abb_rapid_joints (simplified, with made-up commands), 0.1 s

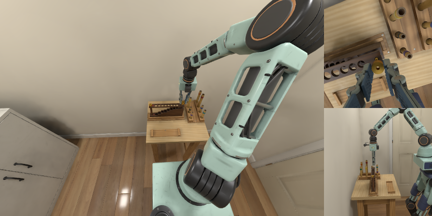R joints 36 33 39 109 -28 48 -157, 494 -49 200, 1 -1 -100, -10 -99 0, 23. Torso joints 410. Base. Camera -4 130 760, 62 -4 -78, -6 -100 0
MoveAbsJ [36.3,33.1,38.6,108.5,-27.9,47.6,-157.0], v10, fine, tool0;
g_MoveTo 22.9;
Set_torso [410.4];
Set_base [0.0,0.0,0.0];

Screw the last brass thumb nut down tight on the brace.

MoveAbsJ [35.8,33.9,38.2,108.0,-28.4,47.4,-156.7], v40, fine, tool0;
g_MoveTo 16.2;
Set_base [0.0,0.1,0.0];
